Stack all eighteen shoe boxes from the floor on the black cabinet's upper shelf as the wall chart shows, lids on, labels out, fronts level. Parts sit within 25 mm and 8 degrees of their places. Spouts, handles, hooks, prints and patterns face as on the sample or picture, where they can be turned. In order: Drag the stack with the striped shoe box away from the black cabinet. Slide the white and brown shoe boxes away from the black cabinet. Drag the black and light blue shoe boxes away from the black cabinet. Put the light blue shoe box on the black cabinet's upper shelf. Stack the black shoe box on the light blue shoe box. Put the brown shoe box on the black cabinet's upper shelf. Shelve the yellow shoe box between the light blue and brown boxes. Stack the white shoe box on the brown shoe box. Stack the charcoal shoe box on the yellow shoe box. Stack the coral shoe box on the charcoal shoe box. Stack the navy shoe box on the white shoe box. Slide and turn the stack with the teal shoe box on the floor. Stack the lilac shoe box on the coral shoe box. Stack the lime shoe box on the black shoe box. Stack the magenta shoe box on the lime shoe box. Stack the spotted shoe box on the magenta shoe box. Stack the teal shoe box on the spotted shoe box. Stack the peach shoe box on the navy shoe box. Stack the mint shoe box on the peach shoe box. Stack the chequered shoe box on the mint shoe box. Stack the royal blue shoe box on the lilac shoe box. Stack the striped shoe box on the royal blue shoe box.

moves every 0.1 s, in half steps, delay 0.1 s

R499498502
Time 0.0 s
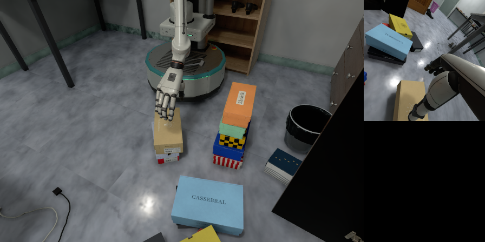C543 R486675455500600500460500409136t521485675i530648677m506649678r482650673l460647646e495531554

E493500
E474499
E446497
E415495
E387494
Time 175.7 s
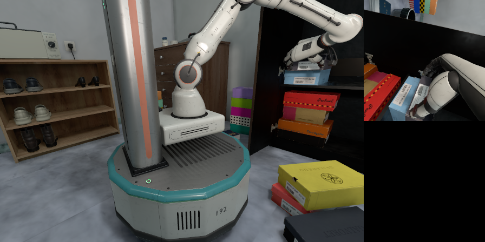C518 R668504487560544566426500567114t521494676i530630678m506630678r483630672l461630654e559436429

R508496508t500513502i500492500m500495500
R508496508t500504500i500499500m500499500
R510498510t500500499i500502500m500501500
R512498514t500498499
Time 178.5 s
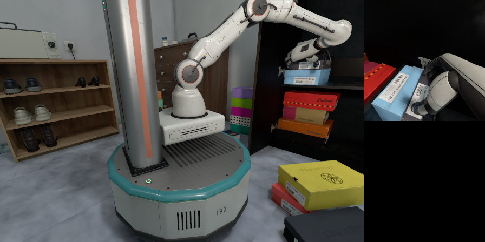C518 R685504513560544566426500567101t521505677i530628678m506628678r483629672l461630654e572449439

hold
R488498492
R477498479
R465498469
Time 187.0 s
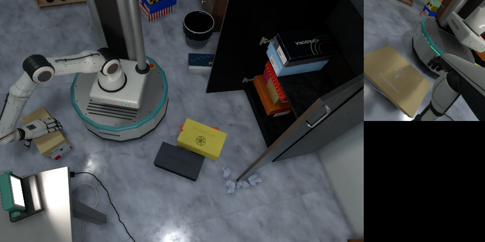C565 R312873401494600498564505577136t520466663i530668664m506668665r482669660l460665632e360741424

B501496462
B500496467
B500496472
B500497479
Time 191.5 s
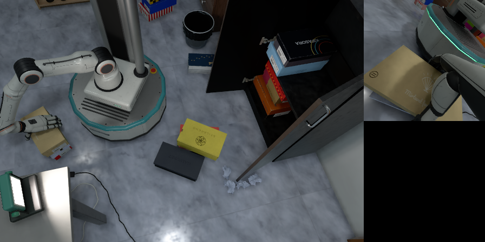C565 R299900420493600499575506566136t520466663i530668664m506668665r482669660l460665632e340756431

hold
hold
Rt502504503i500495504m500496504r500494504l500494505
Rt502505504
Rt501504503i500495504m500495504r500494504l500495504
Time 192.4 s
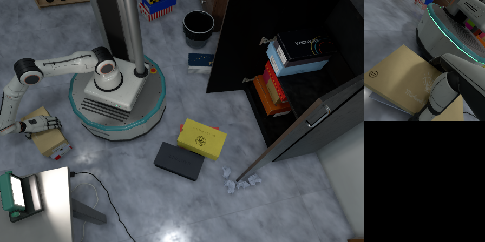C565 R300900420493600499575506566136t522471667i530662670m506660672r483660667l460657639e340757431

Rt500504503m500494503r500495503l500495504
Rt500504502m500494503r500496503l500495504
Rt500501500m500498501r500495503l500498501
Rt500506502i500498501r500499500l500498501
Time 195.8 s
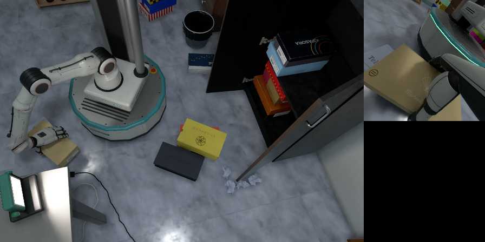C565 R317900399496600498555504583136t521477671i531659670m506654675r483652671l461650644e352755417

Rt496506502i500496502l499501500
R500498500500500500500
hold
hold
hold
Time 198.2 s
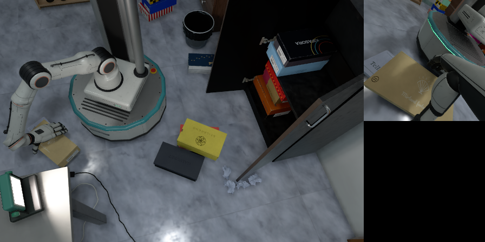C565 R316888399494600496555507583136t522465663i530668664m506669665r483669659l460665633e355747419

R501480501
hold
hold
hold
hold
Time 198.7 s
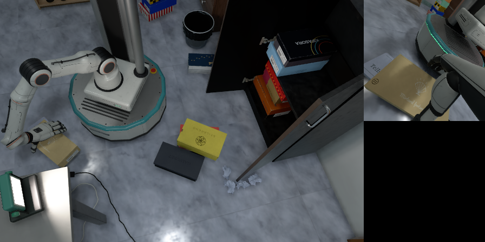C565 R316885399494600496555506583136t522465663i530668664m506669665r483669659l460664633e356744421

hold
R509496495500494497500t500505503i500494504m500494504r499495504l500493506
R519492491499488496500t500511507i500489508m500488508r499489508l500488510
R533488485499480493500t500511507i500488508m500488508r500488509l500487509
R542484483499472490500i500488507m500488507r500488508l500489508
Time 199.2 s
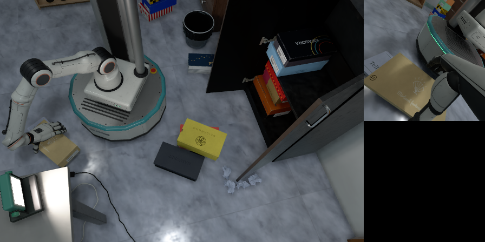C565 R319884397496600496550506587136t521472668i530660670m506660671r482661666l460654641e358743420

R547482480499468490500t500502501i500488506m500488505r500488506l500490506
R552480479497464489500t500503502i500490505m500489504r500487503l500492505
R551482482499464487500t500508504i500491502m500490501r500489501
R554482485499464487500t500511505i500492501m500494500r500495500
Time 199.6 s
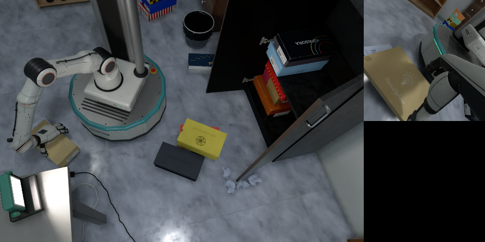C565 R330880393506600494527504596136t521478672i530646678m506645678r482645673l460642648e365739418

R553482486499466487500t500512504m500496500r500497500l500499501
R551482487500466486500t501500500i501500500m500499500
R551482487500466486500t500504501i500497500m500498500
R553482489500464486500t500504500i500499500m500499500
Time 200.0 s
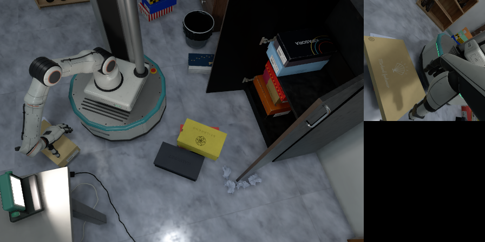C565 R342877390517599497500503600131t522487676i530640678m506640678r482641672l461639650e372734416

R551482493500464486500t500507501i500499500
R550482494500464486500t500503500i500502500m500501500
R550482494502466487500
R550482497503466486500
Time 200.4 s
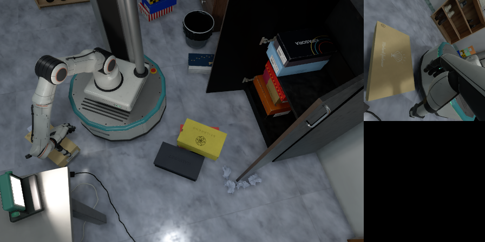C565 R354873388527596504473504596124t522494677i530639678m506640678r482641672l461639650e380730415

R547484500503466486500
R545484498502466484500
R545486501502466484500
R545486501503466486500
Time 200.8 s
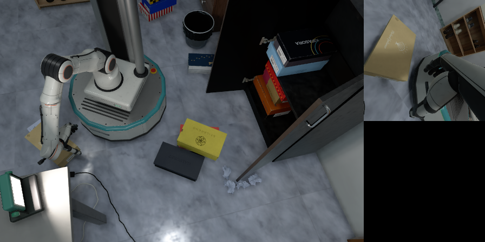C565 R365869389535593514449506586125t522493677i530640678m506640678r482641672l461639650e387727415

R542486504505466485500
R541486505505466485500
R539486507505466485500
R539486507506464486500
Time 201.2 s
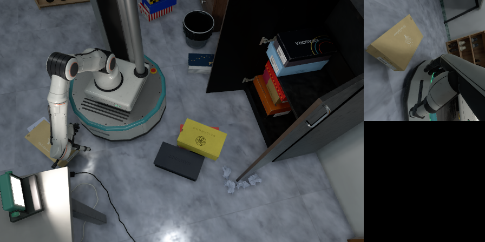C565 R374866390539588527429510570125t522493677i530640678m506640678r482641672l461639650e393725416

R537488507506466486500
R535490508508466485500
R534490509508466485500
R531490509508466485500
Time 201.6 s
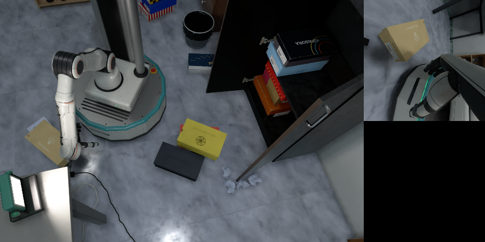C565 R382864393539582542415516549125t522493677i530640678m506640678r482641672l461639650e399723417

R527490511509468483500
R527492511510468485500
R525492512510468485500
R522494512510468485500
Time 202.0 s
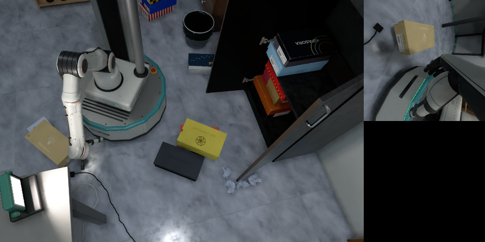C565 R388862396536574557407523528125t522493677i530640678m506640678r482641672l461639650e403722417

R521496510510468485500
R518496508512470486500
R511496506507482490500
R503498503502494496500
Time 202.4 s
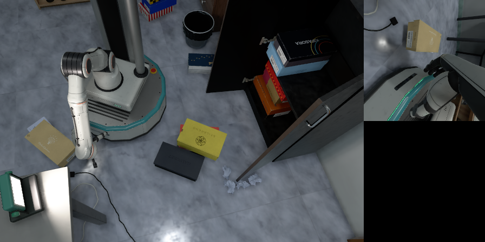C565 R392860398528565571406532508125t522493677i530640678m506640678r482641672l461639650e407722416

hold
hold
R506498503506488495500
R510498507510474488500
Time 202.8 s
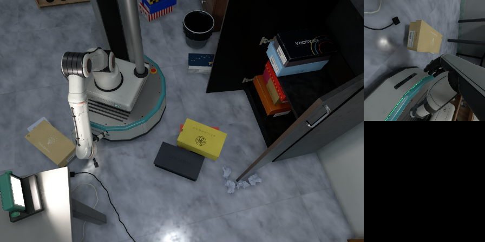C565 R392860399528564572406533507125t522493677i530640678m506640678r482641672l461639650e408722417

R513500507513468485500
R511502509516468485500
R508502506516468485500
R504504504516470485500
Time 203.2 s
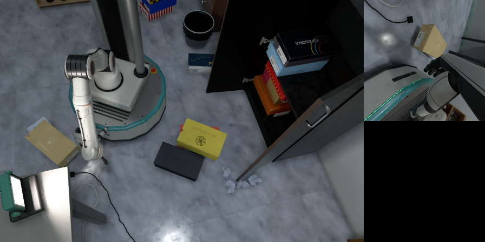C565 R394860401515553584411544489125t522493677i530640678m506640678r482641672l461639650e411724415

R503506503516470485500
R501506501516472485500
R500508500517472484500
R497510500519472485500
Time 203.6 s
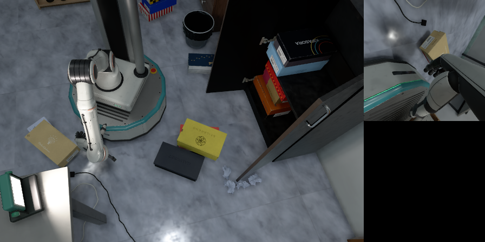C565 R394861402501540592421556476125t522493677i530640678m506640678r482641672l461639650e413727412

R496512496519472485500
R493514493519472485500
R492516491519472485500
R489518488519474485500
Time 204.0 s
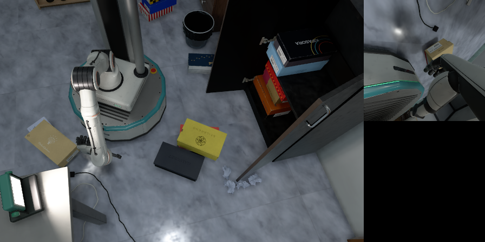C565 R392863400484527595435569470125t522493677i530640678m506640678r482641672l461639650e415732407

R488522487520474484500
R486526483520474484500
R484528480520474484500
R481530477519474482500
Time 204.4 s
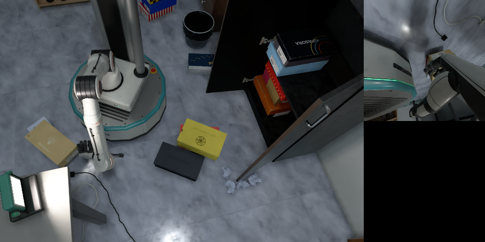C565 R388868397468514594450581470125t522493677i530640678m506640678r482641672l461639650e417740401

R480536473519474482500
R478538468520474484500
R477542467522474482500
R474544464520474481500
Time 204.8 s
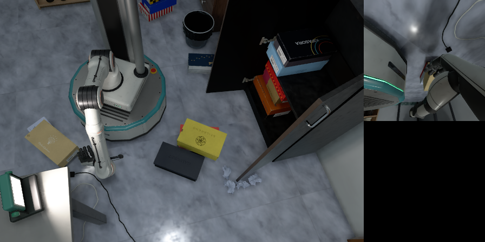C565 R383875390451504587467591477125t522493677i530640678m506640678r482641672l461639650e417751395

R470550460519474482500
R469554455519474482500
R467560451519472482500
R465564448519472482500
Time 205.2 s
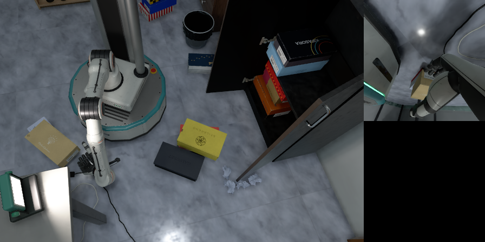C565 R375887380435499576484598487125t522493677i530640678m506640678r482641672l461639650e416765389

R463562452515474483500
R462560459513478485500
R460550472509482489500
R461536490506486492500
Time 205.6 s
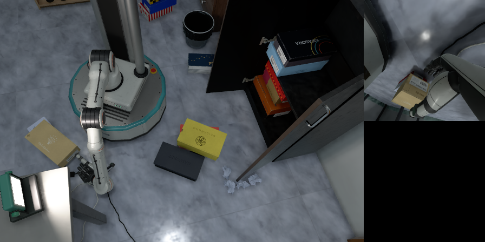C565 R367900369423499563497600498125t522493677i530640678m506640678r482641672l461639650e413782386

R467520503
R477510511
R488502508499498499500
hold
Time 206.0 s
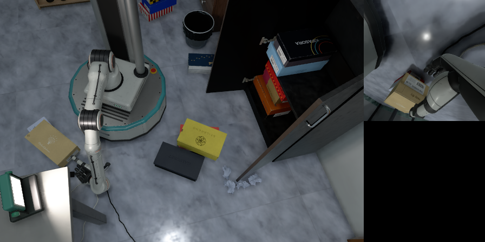C565 R360905370420499560499600500125t522493677i530640678m506640678r482641672l461639650e410787386

R500498500
hold
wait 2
R496500504
R490500510
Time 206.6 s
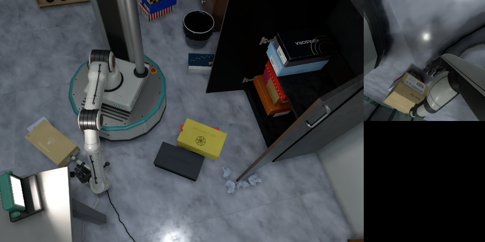C565 R360905370419500559500600500125t522493677i530640678m506640678r482641672l461639650e409786386

R483500514
R478500518
R474502522
R471500522
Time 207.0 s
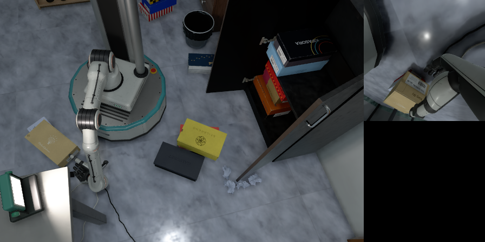C565 R357905373419500559500600500125t522493677i530640678m506640678r482641672l461639650e407785386

R470500523
R468498525
R468498525
R468498522
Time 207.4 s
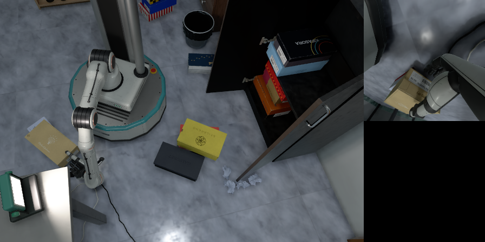C565 R350905378419500559500600500125t522493677i530640678m506640678r482641672l461639650e403782386

R470498520
R473500520
R478500518
R481498515
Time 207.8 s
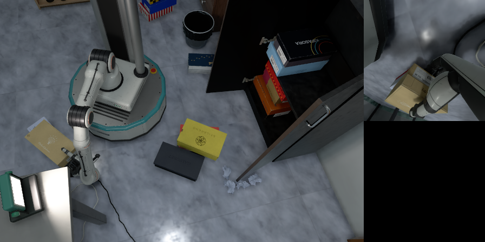C565 R343905382419500559500600500125t522493677i530640678m506640678r482641672l461639650e398780387

R483498511
R486498511
R490498510
R494498505
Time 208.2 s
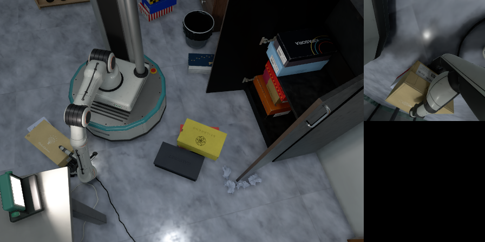C565 R340905385419500559500600500125t522493677i530640678m506640678r482641672l461639650e396779388

hold
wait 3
R499500499
hold
hold
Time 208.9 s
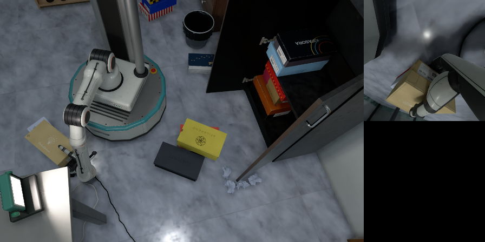C565 R339905386419500559500600500125t522493677i530640678m506640678r482641672l461639650e395779388

hold
Rt500505500i500495500m500495500r500495500l500495502
hold
Rt500505500i500496500m500495500r500494500l500495502
Rt500505500i500496500m500495500r500494500
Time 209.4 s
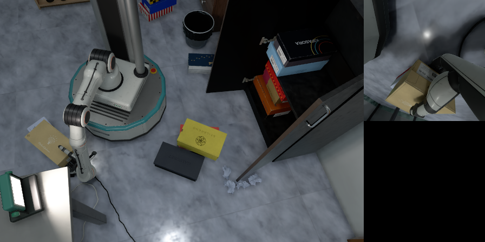C565 R339906386419500559500600500116t522498677i530635678m506636678r482636672l462632653e395779388

Rt500505500i500496500m500495500r500494500
Rt499505500i500496500m500495500r500494500
Rt499505500i500496500m500495500r500494500
Rt500505500i500496500m500495500r500495500
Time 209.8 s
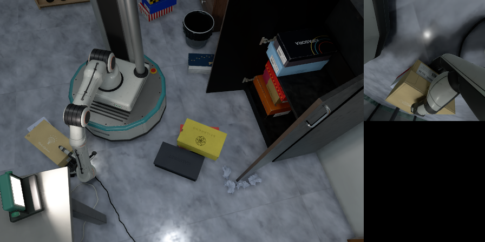C565 R339906386419500559500600500105t522504677i530631678m506630678r482629672l462630654e395779388

Rt500504500i500496500m500495500r500495500
Rt500504500i500496500m500495500r500495500
Rt500504500i500496500m500495500r500495500
Rt500504500i500496500m500495500r500495500
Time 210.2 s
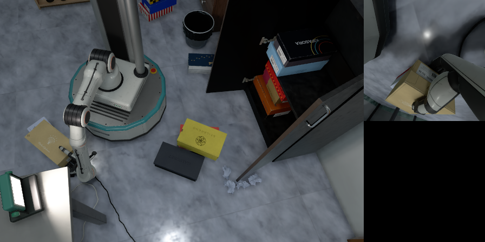C565 R339906386419500559500600500094t521509677i530625678m506624678r483622672l462630654e395779388

Rt500499500i500496500m500495500r500495500
Rt500499500i500496500m500495500r500495500
Ri500495500m500495500r499500500
Ri500495500m499500500r500501500
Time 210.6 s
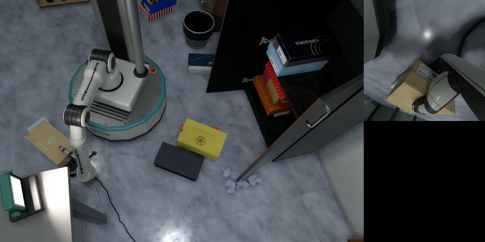C565 R339906386419500559500600500088t521509677i530620678m506618678r483617672l462630654e395779388

Ri500495500
Rt500507500i500497500m500498500r500499500l499499501
Rt501523499i500490499m500493499r500497500l499498501
Rt502538496i500481498m500489498r500495500
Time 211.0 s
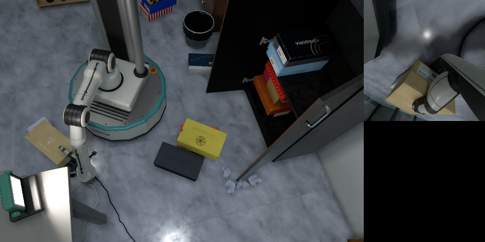C565 R339906386419500559500600500085t521510677i530617678m506617678r482618672l461629654e395779388

Rt503542494i500478497m500487498r500494500l500496501
Rt503543493i499476497m501485498l501497501
Rr500494499l501497501
hold
Ri500476497l500499500
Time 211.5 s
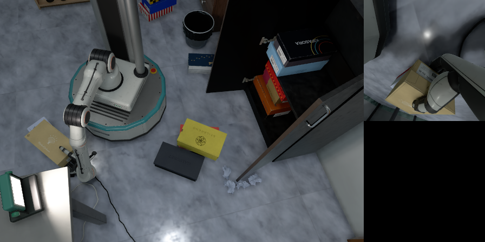C565 R339906386419500559500600501082t522512677i529616678m506616678r482616672l461627655e395779388

R500496500
R500492500
R500484500t499544493r501495500l500502500
R500472500
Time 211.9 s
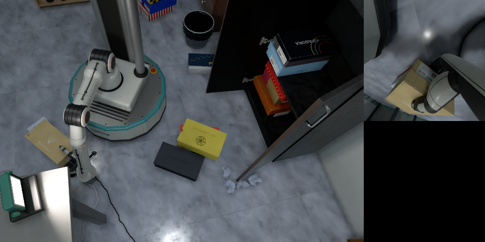C565 R339905386419500559500600501082t525512677i530616678m506615678r482615672l461625656e395779388

R500460500
R500448500t499543493l500498501
R501440501501498501500
R503436500503494500500
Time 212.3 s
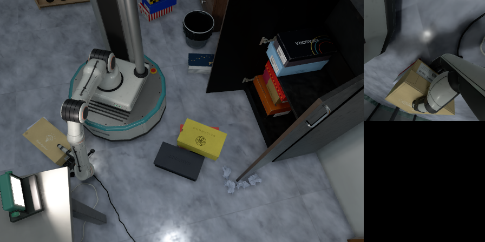C565 R339896386419501559501600499082t523512677i530616678m506616678r483616673l461626655e395771389

R507434499503488497500
R513434496503482494500t499543493l500501500
R518436496503476492500
R521438496503472489500
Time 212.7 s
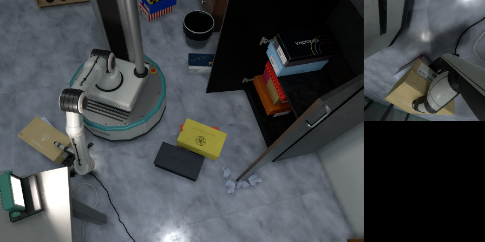C565 R341882385413505549506600500082t523512677i530616678m506616678r483616673l461626655e398756393

R523440495502468490500
R523444492502468490500
R527444491502470490500
R529444487499470490500
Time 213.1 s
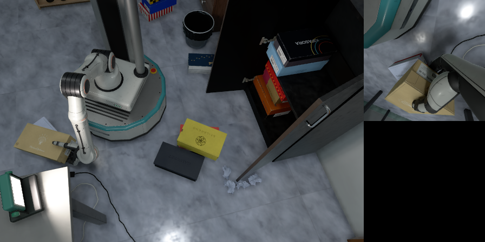C565 R345871382404515526516599504082t523512677i530616678m506616678r483616673l461626655e403738403

R529446484496470490500
R532448481495468491500t498543492m500487497
R533448480495468491500
R536448477495470491500
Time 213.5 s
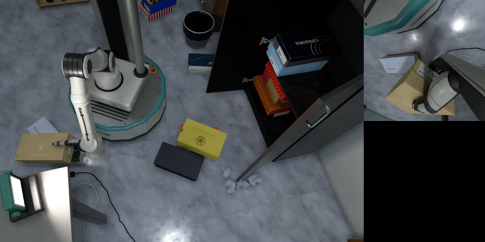C565 R352860377403524500524597505082t523512677i530616678m506616678r483616673l461626655e408723416

R535450476493472493500
R532452475492472494500
R527460480492478497500
R520470484493484498500
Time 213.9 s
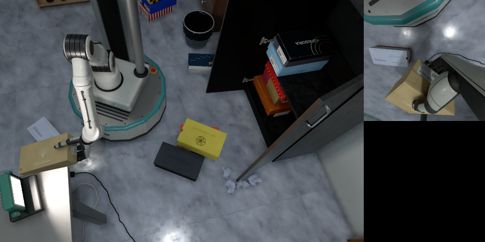C565 R360850370407531478530595506082t523512677i530616678m506616678r483616673l461626655e410712431

R512480489497490500500t497543493l501500500
R504490496499496501500
hold
hold
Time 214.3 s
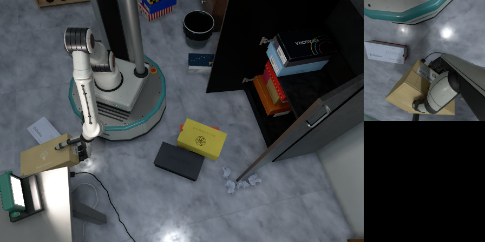C565 R363847368410532471531595506082t521512677i530616678m506616678r483616673l462627655e411709436

hold
B499501505
B498503514
B497506524
B496509532
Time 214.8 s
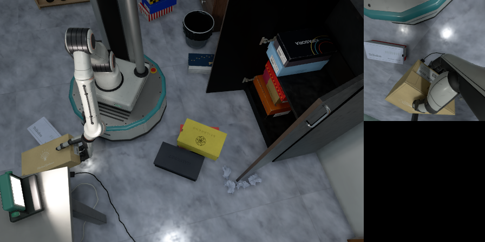C565 R365847367410531470531595506082t521512677i530616678m506616678r483616673l462627655e413709436

B494511541
B493512549
B492514557
B491516563
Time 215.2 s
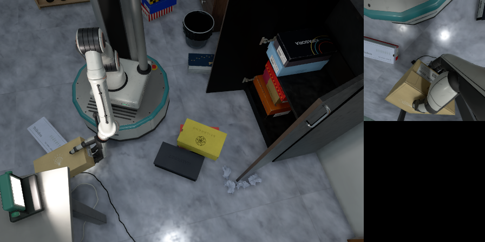C565 R386847363414531459530595510082t521512677i530616678m506616678r483616673l462627655e424709437

B490518570
R501496502498500504500 B489518574
B489518578
B489519580
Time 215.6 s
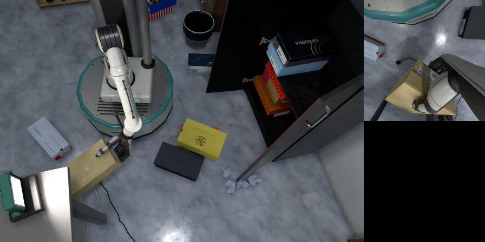C565 R420847362424531442527595516082t521512677i530616678m506616678r483616673l462627655e443709442

R500498500 B489520580
B488520581
R500498500498498500500 B488520580
B488519578
